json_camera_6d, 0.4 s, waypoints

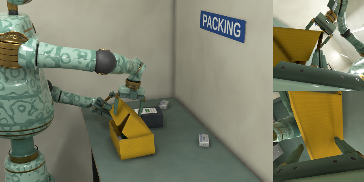R -40 97 1611, -18 95 26, 95 9 30, 104. L -122 85 1706, 43 6 -90, -76 -52 -40, 2. Base. Camera 782, -2 -95 -32
{"right": {"position": [-0.040, 0.097, 1.611], "rotation": [-0.262, -0.302, 0.917, 0.948, 0.095, 0.303], "gripper": 0.104}, "left": {"position": [-0.122, 0.085, 1.706], "rotation": [0.490, -0.853, 0.180, -0.757, -0.518, -0.397], "gripper": 0.002}, "base": [0.000, 0.000, 0.000]}

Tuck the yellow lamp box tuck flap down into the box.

{"right": {"position": [-0.041, 0.100, 1.616], "rotation": [-0.262, -0.306, 0.915, 0.949, 0.090, 0.302], "gripper": 0.104}, "left": {"position": [-0.122, 0.085, 1.706], "rotation": [0.485, -0.856, 0.178, -0.762, -0.513, -0.396], "gripper": 0.000}, "base": [0.000, 0.000, 0.000]}
